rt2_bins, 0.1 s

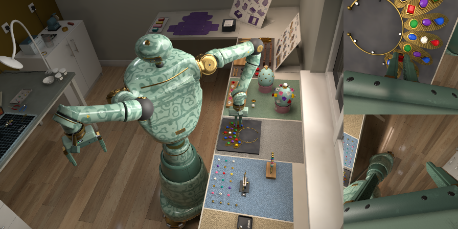R 362 -448 585, 0 0 -100, 0 -100 0, 110. L 122 388 47, 16 -15 -98, -66 -76 0, 12. Base. Camera 1184 -343 1397, -70 21 -68, 43 89 -16

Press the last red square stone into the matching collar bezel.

0 128 128 128 128 128 128 0 128 128 125 128 128 128 255 128 128 128
